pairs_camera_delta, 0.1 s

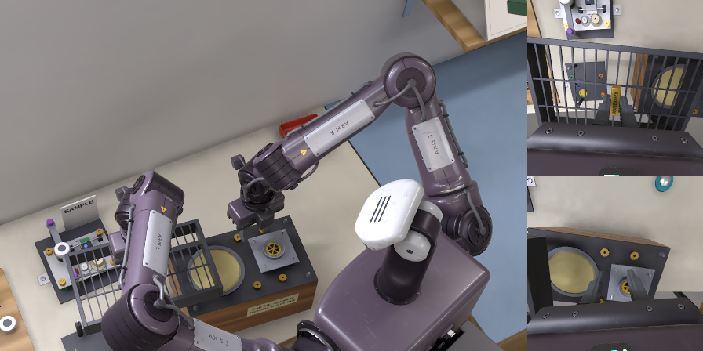R -22 118 1874, -7 58 82, 84 -41 36, 38. L -242 183 1760, -6 58 82, 94 -24 24, 14. Base. Camera 1802, 7 -57 -82

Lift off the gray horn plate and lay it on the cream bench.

R: position x=+28 y=+12 z=-6 rotation rx=-0.5 ry=+4.5 rz=+6.3 grip=+17 | L: position x=+0 y=-1 z=-1 grip=-14 | base forward=+0 left=+0 turn_left=+0.0
